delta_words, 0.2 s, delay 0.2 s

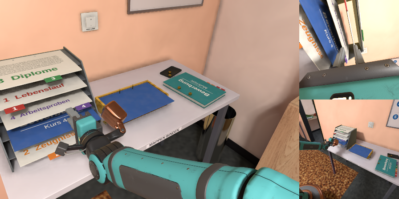R -206 447 547, -65 0 76, 0 -100 0, 26. Base. Camera 641, 4 56 83, 100 -8 0

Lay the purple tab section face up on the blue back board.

R left 19 down 27 away 24 B500500500
